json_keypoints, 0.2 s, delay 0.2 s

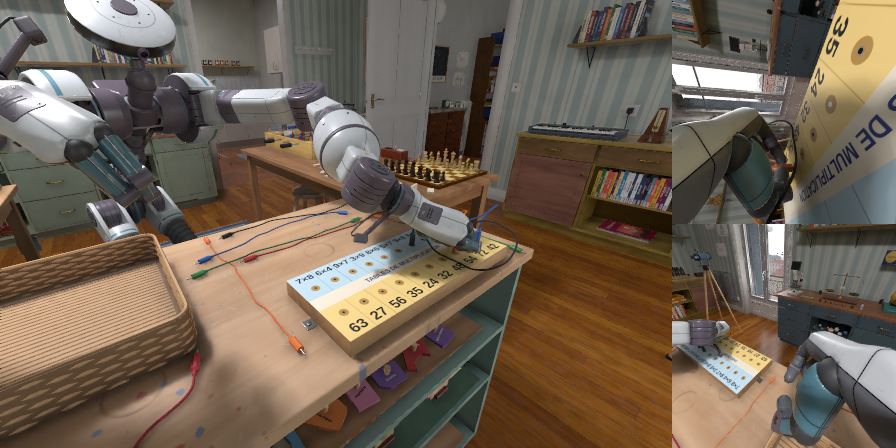R 762 -307 243, 0 48 -88, 100 -1 0, 11, tips 24 36 133, 26 81 135, 8 54 93. L 1069 160 53, 17 75 -64, -99 14 -10, 0, tips 23 -44 133, 27 -69 137, 9 -56 79. Camera 1193 -467 372, -53 74 -41, 82 58 -2
{"right": {"points": [761.3, -365.2, 347.8, 746.0, -307.1, 242.7, 777.1, -307.3, 242.8], "thumb": [24.3, 36.1, 133.2], "index": [26.2, 80.7, 134.9], "middle": [8.4, 54.4, 93.1]}, "left": {"points": [1048.3, 70.4, 130.0, 1059.0, 161.6, 52.1, 1078.7, 158.9, 54.1], "thumb": [22.8, -44.1, 133.3], "index": [27.0, -69.4, 136.7], "middle": [8.9, -56.0, 78.8]}}

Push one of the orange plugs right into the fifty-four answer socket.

{"right": {"points": [762.0, -364.9, 347.4, 746.8, -306.9, 242.4, 777.7, -307.1, 242.4], "thumb": [23.8, 36.4, 132.9], "index": [26.4, 80.3, 134.6], "middle": [8.4, 54.4, 93.2]}, "left": {"points": [1049.8, 76.8, 141.6, 1057.3, 168.5, 63.5, 1082.9, 165.0, 66.1], "thumb": [24.4, -39.6, 133.6], "index": [26.0, -77.2, 135.0], "middle": [8.9, -54.7, 91.9]}}
